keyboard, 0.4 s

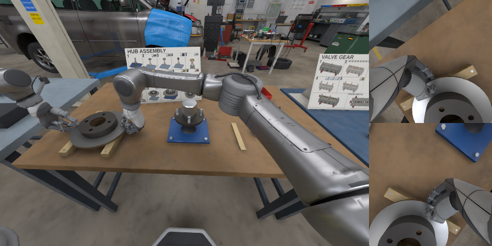R -264 379 394, -79 61 8, 61 79 -6, 10, tips 17 41 131, 26 68 136, 7 67 137, -11 47 60. L -478 379 401, 79 61 3, 61 -79 2, 10, tips 17 -41 131, 26 -68 136, 8 -66 137, -11 -46 60. Base. Camera 415, 0 67 74, 100 0 0

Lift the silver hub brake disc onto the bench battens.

R> d14 r3 z12 thumb -3 -13 2 index 0 8 -1 middle 0 8 -1 ring 0 -2 5 L> a15 r3 w1 z12 thumb -3 14 3 index 0 -8 0 middle -1 -8 -1 ring 0 1 5
